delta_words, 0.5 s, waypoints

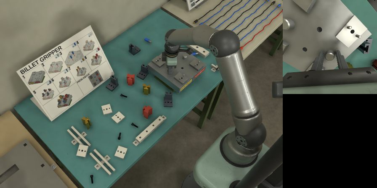R 147 1150 945, 1 100 0, 0 0 -100, 34. Base. Camera 1251, 0 82 57, 100 0 0

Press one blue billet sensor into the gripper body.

R right 40 up 50 away 50 tipleft 1 B500501500
